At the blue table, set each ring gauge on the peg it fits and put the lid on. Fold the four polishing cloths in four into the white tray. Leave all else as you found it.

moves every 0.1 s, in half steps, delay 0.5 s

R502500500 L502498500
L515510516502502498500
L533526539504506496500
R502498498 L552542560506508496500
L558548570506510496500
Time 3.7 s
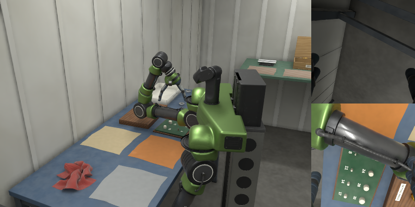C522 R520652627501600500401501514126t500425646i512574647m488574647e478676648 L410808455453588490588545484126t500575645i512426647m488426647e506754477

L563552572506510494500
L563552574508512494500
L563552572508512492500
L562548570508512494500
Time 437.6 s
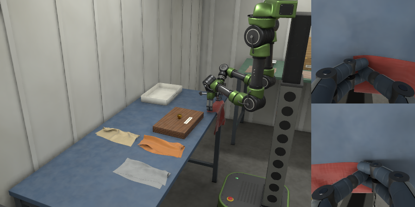C522 R616707763492598481552520583000t500499642i512500645m488502645e689659726 L592707714500600499538501592000t500501643i512499645m488499645e638660631

hold
hold
hold
hold
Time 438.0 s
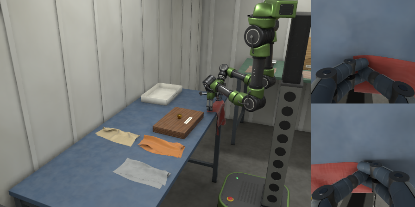C522 R616707763492598481552520583000t500499642i512500645m488502645e689659726 L592707714500600499538501592000t500501643i512499645m488499645e638660631

hold
hold
hold
hold
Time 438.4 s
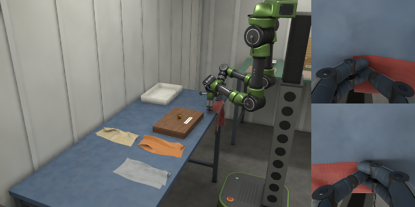C522 R616707763492598481552520583000t500499642i512500645m488502645e689659726 L592707714500600499538501592000t500501643i512499645m488499645e638660631

hold
hold
hold
hold
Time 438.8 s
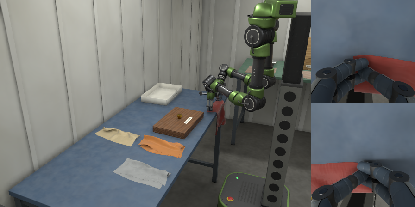C522 R616707763492598481552520583000t500499642i512500645m488502645e689659726 L592707714500600499538501592000t500501643i512499645m488499645e638660631

hold
hold
hold
hold
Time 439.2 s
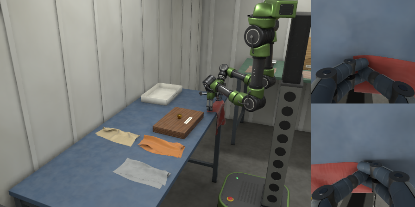C522 R616707763492598481552520583000t500499642i512500645m488502645e689659726 L592707714500600499538501592000t500501643i512499645m488499645e638660631

R490500504 L490502502
R478500509 L480502507
R468500513 L470502511
R465500515 L466502513
R465500515 L466502513
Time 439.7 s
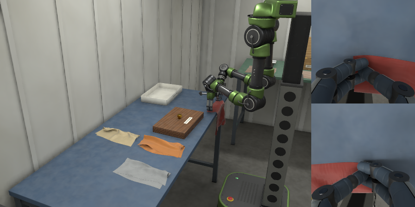C522 R616707763492598481552520583000t500499642i512500645m488502645e689659726 L592707714500600499538501592000t500501643i512499645m488499645e638660631

R464500513 L466502513
R466500513 L468502513
R466500513 L468502513
R466500513 L468502513i500513494
